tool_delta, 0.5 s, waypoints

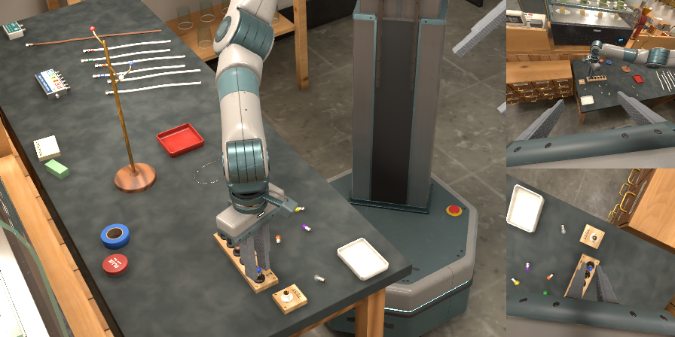R -72 1054 982, 0 100 -1, -71 0 -71, 22. L 324 692 1038, -73 68 -9, -35 -26 90, 128. Camera 1898, -5 64 77, 100 8 0

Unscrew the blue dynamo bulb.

R501500501500500500497 L500500500500500500500
